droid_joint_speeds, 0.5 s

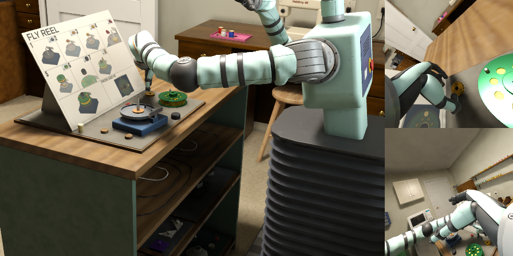R joints 43 44 5 133 -95 56 -138, 384 -84 332, -33 93 -14, 85 36 40, 81, tips 13 -10 103, 18 89 104, 3 90 105. L joints 81 40 -57 68 112 -71 -7, 635 72 35, -1 0 -100, -42 91 0, 27, tips 13 -12 91, 13 -66 92, 5 -36 62. Torso joints 187. Camera -154 1488 601, 37 -84 -40, -91 -42 3

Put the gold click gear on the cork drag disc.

[0.00, 0.00, 0.00, 0.00, 0.00, 0.00, 0.00, 0.00, 0.000, 0.000, 0.000, 0.000, 0.000, 0.000, 0.000, 0.000, 0.000, -0.02, -0.02, 0.00, -0.02, -0.02, 0.02, -0.03, 0.66, 0.000, 0.000, 0.000, 0.000, 0.000, 0.000, 0.000, 0.000, 0.000, 0.000]
